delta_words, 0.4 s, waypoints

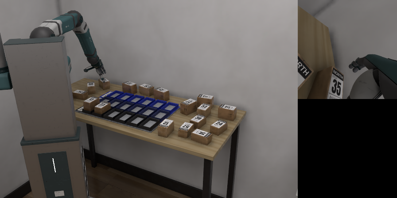R -351 768 2153, 31 94 17, -12 -14 98, 96, tips 15 -20 119, 22 113 120, 4 114 121. Base. Camera 851, -1 40 91, 100 3 0

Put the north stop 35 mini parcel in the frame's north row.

R left 1 down 8 near 1 tipnear 1 ccw 18 tipright 20t500500500i500500500m500500500
